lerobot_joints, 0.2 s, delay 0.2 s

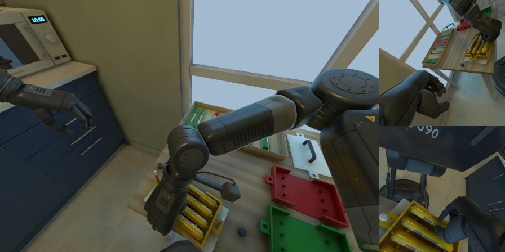R joints 112 18 -100 124 115 -57 -45, 251 24 855, 15 -9 -99, -78 60 -17, 5, tips 15 33 124, 16 61 125, 7 45 63, -10 43 56, -22 41 51. L joints 90 70 -54 102 114 -86 -32, 447 301 992, 0 0 -100, -37 93 0, 17, tips 15 -30 124, 21 -63 125, 5 -63 125, -12 -63 122, -27 -65 109. Torso joints 186. Base. Head -3 35. Camera 160 -3 1272, 71 -5 -70, -6 -100 1
{"right_j1.pos": 111.9, "right_j2.pos": 17.6, "right_j3.pos": -99.9, "right_j4.pos": 123.9, "right_j5.pos": 115.5, "right_j6.pos": -57.1, "right_j7.pos": -45.3, "right_grip.pos": 5, "right_thumb_x.pos": 15.4, "right_thumb_y.pos": 33.0, "right_thumb_z.pos": 123.8, "right_index_x.pos": 16.0, "right_index_y.pos": 61.4, "right_index_z.pos": 125.0, "right_middle_x.pos": 6.5, "right_middle_y.pos": 44.9, "right_middle_z.pos": 62.9, "right_ring_x.pos": -9.9, "right_ring_y.pos": 42.7, "right_ring_z.pos": 55.9, "right_little_x.pos": -21.7, "right_little_y.pos": 41.5, "right_little_z.pos": 51.1, "left_j1.pos": 89.8, "left_j2.pos": 70.2, "left_j3.pos": -54.0, "left_j4.pos": 102.1, "left_j5.pos": 113.9, "left_j6.pos": -86.4, "left_j7.pos": -32.3, "left_grip.pos": 18, "left_thumb_x.pos": 15.1, "left_thumb_y.pos": -30.4, "left_thumb_z.pos": 124.3, "left_index_x.pos": 20.8, "left_index_y.pos": -62.8, "left_index_z.pos": 125.3, "left_middle_x.pos": 4.6, "left_middle_y.pos": -62.6, "left_middle_z.pos": 125.3, "left_ring_x.pos": -12.3, "left_ring_y.pos": -63.3, "left_ring_z.pos": 121.6, "left_little_x.pos": -27.3, "left_little_y.pos": -65.5, "left_little_z.pos": 109.1, "t1.pos": 186.1, "forward.pos": 0.0, "left.pos": 0.0, "turn_left.pos": 0.0, "pan.pos": -3.4, "tilt.pos": 35.2}

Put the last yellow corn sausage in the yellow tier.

{"right_j1.pos": 110.0, "right_j2.pos": 17.2, "right_j3.pos": -101.9, "right_j4.pos": 123.8, "right_j5.pos": 112.5, "right_j6.pos": -55.8, "right_j7.pos": -45.2, "right_grip.pos": 0, "right_thumb_x.pos": 18.4, "right_thumb_y.pos": 46.0, "right_thumb_z.pos": 120.8, "right_index_x.pos": 17.8, "right_index_y.pos": 48.6, "right_index_z.pos": 120.9, "right_middle_x.pos": 6.5, "right_middle_y.pos": 44.9, "right_middle_z.pos": 62.9, "right_ring_x.pos": -10.2, "right_ring_y.pos": 42.1, "right_ring_z.pos": 56.1, "right_little_x.pos": -21.3, "right_little_y.pos": 41.5, "right_little_z.pos": 51.1, "left_j1.pos": 89.8, "left_j2.pos": 70.2, "left_j3.pos": -54.0, "left_j4.pos": 102.1, "left_j5.pos": 113.9, "left_j6.pos": -86.4, "left_j7.pos": -32.3, "left_grip.pos": 19, "left_thumb_x.pos": 15.1, "left_thumb_y.pos": -30.4, "left_thumb_z.pos": 124.3, "left_index_x.pos": 20.7, "left_index_y.pos": -63.0, "left_index_z.pos": 125.9, "left_middle_x.pos": 4.3, "left_middle_y.pos": -62.2, "left_middle_z.pos": 125.3, "left_ring_x.pos": -12.3, "left_ring_y.pos": -63.5, "left_ring_z.pos": 121.6, "left_little_x.pos": -27.2, "left_little_y.pos": -64.7, "left_little_z.pos": 109.0, "t1.pos": 186.1, "forward.pos": -0.1, "left.pos": 0.1, "turn_left.pos": 0.0, "pan.pos": -3.3, "tilt.pos": 35.1}
